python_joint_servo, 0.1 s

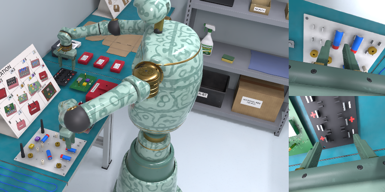R joints 73 30 -79 46 -130 91 86, 595 -317 53, 0 2 -100, 99 -13 -1, 72. L joints 92 56 -124 118 87 -69 82, 361 272 49, 0 0 -100, 9 100 0, 28. Torso joints 368. Base. Camera -62 1337 1226, 8 -79 -61, -98 -18 10
right.servo_j([1.270, 0.515, -1.371, 0.800, -2.268, 1.585, 1.509])
right.gripper.move(0.072)
left.servo_j([1.602, 0.985, -2.159, 2.065, 1.526, -1.211, 1.439])
left.gripper.move(0.028)
torso.move(0.368)
base.move(0.000, 0.000, 0.000)

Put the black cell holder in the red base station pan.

right.servo_j([1.266, 0.517, -1.370, 0.804, -2.270, 1.576, 1.514])
